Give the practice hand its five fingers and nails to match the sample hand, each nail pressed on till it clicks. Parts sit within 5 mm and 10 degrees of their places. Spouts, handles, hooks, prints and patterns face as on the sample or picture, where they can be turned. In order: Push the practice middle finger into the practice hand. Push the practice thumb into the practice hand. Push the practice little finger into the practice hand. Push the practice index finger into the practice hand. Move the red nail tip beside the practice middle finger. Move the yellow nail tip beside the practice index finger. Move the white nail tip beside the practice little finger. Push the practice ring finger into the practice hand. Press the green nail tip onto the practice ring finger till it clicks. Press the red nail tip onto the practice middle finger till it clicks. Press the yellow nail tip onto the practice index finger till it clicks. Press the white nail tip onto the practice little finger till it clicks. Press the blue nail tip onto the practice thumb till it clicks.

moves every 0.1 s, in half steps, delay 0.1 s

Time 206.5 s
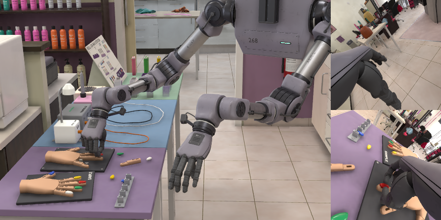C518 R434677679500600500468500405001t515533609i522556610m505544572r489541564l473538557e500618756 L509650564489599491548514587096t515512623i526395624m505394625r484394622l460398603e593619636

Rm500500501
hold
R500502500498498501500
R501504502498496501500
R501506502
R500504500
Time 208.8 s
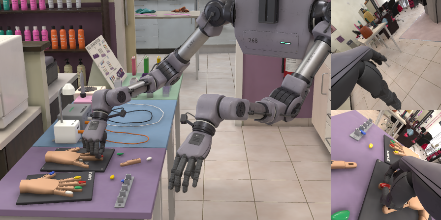C518 R434679680500600499470499405001t515533608i522556609m505544568r489541560l473539555e500618756 L509650564489599491548514587096t515512623i526395624m505394625r484394622l460398603e593619636

Rl500500501
R499498498r500500501
R497494499r500500501
R497494499
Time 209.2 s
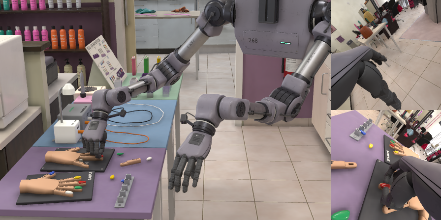C518 R434679680500600499470499405001t515533608i522556609m505544569r489541561l473538556e500618756 L509650564489599491548514587096t515512623i526395624m505394625r484394622l460398603e593619636

R497494499
R499494498m500500501
R498494501i500499500l500500501
Rr500500501
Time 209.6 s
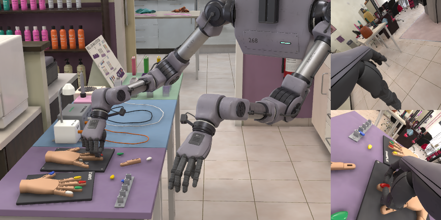C518 R434678679500600499470499405001t515533608i522556609m505544570r489541562l473538556e500618757 L509650564489599491548514587096t515512623i526395624m505394625r484394622l460398603e593619636

R500500500
Rt501501500
Ri500499500m500500501
R499498498499500498500r500499501
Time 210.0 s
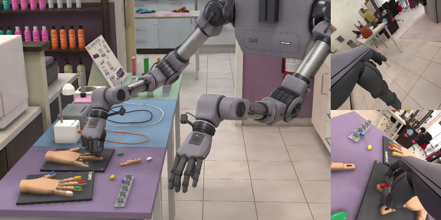C518 R434677679500600499470499405001t515533608i522556610m505544570r489541563l473538557e500618756 L509650564489599491548514587096t515512623i526395624m505394625r484394622l460398603e593619636

R502496493500500494500m500500501l500499501
R506496486503500489500m500500501
R510498478503500482500i500500499r500500501
R510502474503500476500m500500501
